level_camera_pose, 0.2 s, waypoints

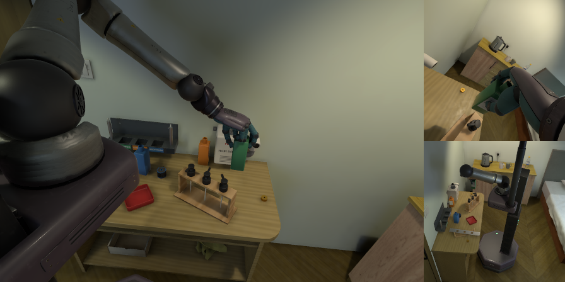R 122 391 583, 26 96 -4, 95 -26 -17, 42, tips 15 18 124, 23 75 125, 6 75 125, -10 42 56, -22 42 51. Base. Camera 676, 4 55 83, 100 -8 0
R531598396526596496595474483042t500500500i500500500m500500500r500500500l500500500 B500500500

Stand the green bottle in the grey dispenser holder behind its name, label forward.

R514598405526596501596474502027t501519496i499491499m500491498
